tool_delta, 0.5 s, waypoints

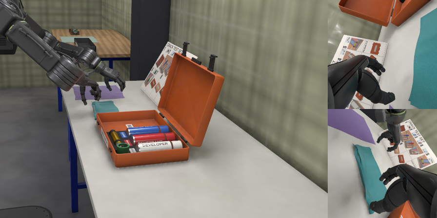R -291 531 1635, 18 98 -3, 64 -10 76, 51, tips 13 8 105, 20 71 105, 5 70 105, -8 33 55, -18 33 50. L -205 531 1836, 28 91 30, -93 17 34, 51, tips 13 -8 104, 20 -71 105, 5 -71 105, -8 -34 56, -18 -33 50. Base. Camera 607, 2 32 95, 100 -5 0

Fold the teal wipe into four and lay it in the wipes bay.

R519510494531514464499t500500500i500499500m500500500r500500499l500500499 L509469496490518545499t500500500i501501500m500500500r500500499l500500500 B500500500
